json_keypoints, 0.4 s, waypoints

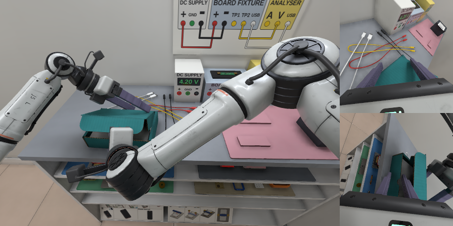R 467 156 890, 72 41 -56, 65 -10 76, 38. L 593 81 923, 14 -69 -71, -62 -63 48, 100. Base. Camera 154 -5 1281, 75 -5 -66, -7 -100 0
{"right": {"points": [381.0, 107.0, 958.0, 448.4, 158.4, 868.3, 486.0, 152.8, 912.3]}, "left": {"points": [575.4, 163.2, 1008.8, 555.7, 43.2, 952.2, 629.6, 118.2, 894.7]}, "base": [0.0, 0.0, 0.000]}

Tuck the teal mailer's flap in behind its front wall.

{"right": {"points": [366.1, 109.2, 958.3, 441.8, 159.3, 874.6, 475.0, 154.4, 921.6]}, "left": {"points": [575.5, 165.4, 1008.6, 555.3, 45.6, 951.9, 630.4, 119.9, 895.0]}}
